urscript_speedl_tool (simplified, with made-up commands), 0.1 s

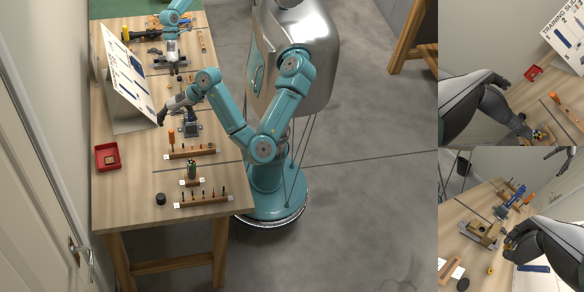R -165 1424 1546, 0 100 1, 2 1 -100, 10, tips 13 36 123, 24 60 125, 6 62 125. L -117 1242 1098, 0 100 0, 99 0 16, 96, tips 15 12 123, 21 -106 124, 4 -106 125. Base. Camera 2375, 2 78 62, 100 -2 0

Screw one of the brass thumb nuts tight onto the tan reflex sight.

right: speedl(in_tool([0.051, 0.187, -0.003, 0.02, -0.01, -1.97]), a=5)
right: rq_move(255)
right: set_thumb([0.000, 0.000, 0.000])
right: set_index([0.000, 0.000, 0.000])
right: set_middle([0.000, 0.000, 0.000])
left: speedl(in_tool([0.000, 0.000, 0.000, 0.00, 0.00, 0.00]), a=5)
left: rq_move(0)
left: set_thumb([0.000, 0.000, 0.000])
left: set_index([0.000, 0.000, 0.000])
left: set_middle([0.000, 0.000, 0.000])
set_base([0.000, 0.000, 0.00])
